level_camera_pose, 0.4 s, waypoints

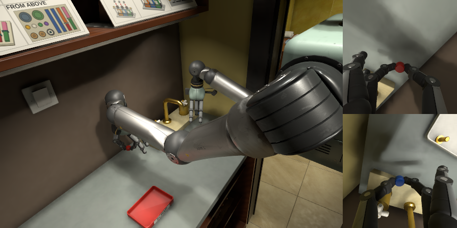R 79 581 973, -3 100 4, -18 4 -98, 13, tips 0 -17 144, 23 87 142, 0 14 146, -23 89 140. L -244 593 738, 2 100 0, -99 2 13, 13, tips 0 17 143, 23 -78 145, 0 -14 145, -23 -78 145. Base. Camera 664, -5 51 86, 100 9 0
R520645493497600504482504402013t500500500i500500500m500500500r500500500 L439648434502600500401502513013t500500500i500500500m500500500r500500500 B500500500

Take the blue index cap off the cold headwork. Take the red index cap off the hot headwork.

R519660489502600501471501404001t500529484i500503498m500455467 L434660430501600499401501513000t500472485i500499500m500543470r500499500 B499500500
